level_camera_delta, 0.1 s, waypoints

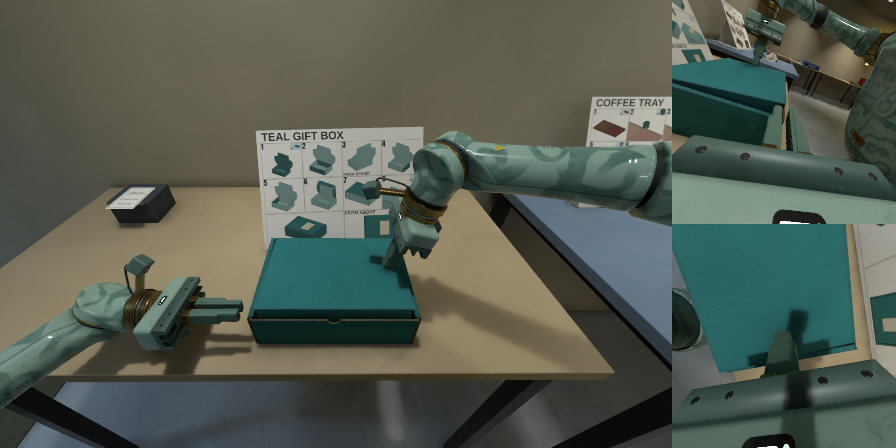R 102 360 346, -26 96 1, 0 -1 100, 0. L -168 370 246, 100 1 1, 1 -11 -99, 8. Base. Head 0 38. Camera 471, 0 61 79, 100 0 0

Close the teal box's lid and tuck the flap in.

R500508499500500500501 L501500501501500500501 B500500500
